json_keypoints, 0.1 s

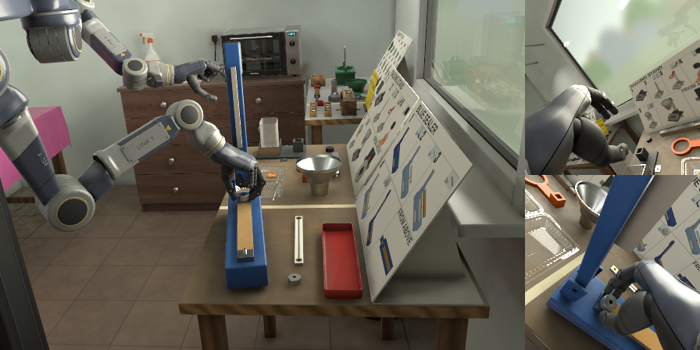R 494 54 84, -1 1 -100, 100 9 -1, 27, tips 16 27 125, 24 68 126, 7 69 125, -10 40 65, -21 39 58. L 451 379 273, 68 18 -71, -68 -18 -71, 48, tips 15 -15 124, 24 -78 125, 6 -79 125, -10 -40 66, -21 -39 59. Base. Camera 511 -1008 554, 3 93 -37, 100 -6 -7
{"right": {"points": [495.0, 53.2, 204.0, 470.7, 51.8, 84.2, 517.0, 56.0, 83.8], "thumb": [15.5, 26.8, 124.7], "index": [24.5, 68.1, 126.1], "middle": [6.6, 68.5, 125.4], "ring": [-9.9, 39.8, 64.5], "little": [-21.3, 39.4, 58.1]}, "left": {"points": [369.3, 357.4, 358.0, 428.2, 372.9, 249.2, 474.7, 385.1, 297.4], "thumb": [15.1, -15.2, 124.1], "index": [23.6, -77.9, 125.2], "middle": [5.8, -78.6, 125.0], "ring": [-10.1, -40.4, 65.9], "little": [-21.0, -39.2, 59.1]}, "base": [0.0, 0.0, 0.000]}

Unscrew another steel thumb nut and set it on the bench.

{"right": {"points": [495.2, 54.7, 204.6, 483.2, 58.3, 84.6, 506.9, 50.4, 84.6], "thumb": [14.7, 32.7, 124.4], "index": [23.5, 59.7, 125.1], "middle": [6.5, 63.1, 125.3], "ring": [-10.4, 40.0, 66.6], "little": [-21.2, 39.5, 59.5]}, "left": {"points": [370.0, 357.5, 357.6, 429.0, 373.1, 248.8, 475.5, 385.2, 297.1], "thumb": [15.2, -15.0, 124.2], "index": [23.6, -78.1, 125.2], "middle": [5.8, -78.8, 125.0], "ring": [-10.2, -40.7, 66.1], "little": [-21.4, -39.1, 59.0]}, "base": [-0.2, -0.2, 0.000]}
